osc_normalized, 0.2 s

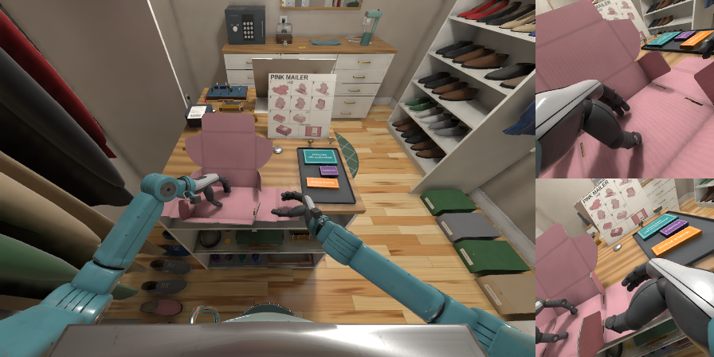R 434 -42 61, 33 87 -35, 86 -43 -26, 64, tips 15 7 124, 21 87 125, 4 86 126. L 489 159 20, -5 -37 -93, -95 29 -6, 45, tips 15 -17 125, 21 -77 126, 4 -77 125. Base. Head 0 50. Camera 125 -1 553, 64 0 -76, 0 -100 0

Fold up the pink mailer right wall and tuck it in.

[-0.267, 0.010, -0.068, -0.075, -0.120, -0.086, -0.35, 0.000, 0.000, 0.000, 0.000, 0.000, 0.000, 0.000, 0.000, 0.000, 0.000, 0.000, 0.000, 0.000, 0.000, 0.000, 0.05, 0.002, 0.009, 0.000, 0.000, 0.000, 0.000, 0.000, 0.000, 0.000, 0.000, 0.000, 0.000, 0.000, 0.000]
